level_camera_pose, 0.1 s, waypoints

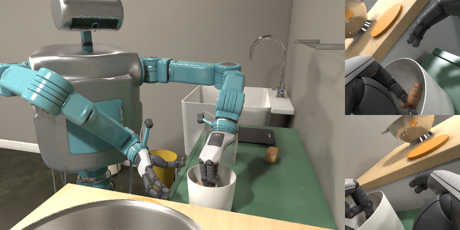R 13 362 627, 92 29 -26, -28 0 -96, 96, tips 15 -31 112, 21 124 112, 4 124 114. L 94 370 605, 2 100 -5, 46 4 89, 5, tips 15 -31 125, 16 -57 126, 7 -45 63. Camera 1231, 0 29 96, 100 1 0
R503591407592529474472500404096t500500500i500500500m500500500 L523593401502600495546504589005t500500500i500500500m500500500

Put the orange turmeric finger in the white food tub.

R503590406592529474473500404096t501500500i500501499m500501500 L523601401502600495546504589000t501488496i502512496m500500501
